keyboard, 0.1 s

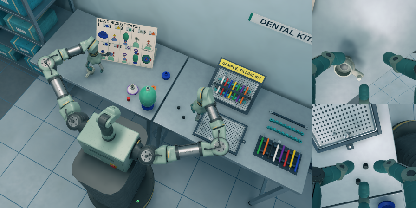R 305 1503 725, 0 100 0, -96 0 -27, 35, tips 0 -26 146, 22 13 146, -22 13 147. L -338 1552 1083, 0 100 0, 72 0 -69, 65, tips 0 41 146, 35 -20 146, -35 -20 146. Base. Camera 1673, 3 89 46, 100 -4 0

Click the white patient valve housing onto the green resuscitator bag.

L> a13 f6 w8
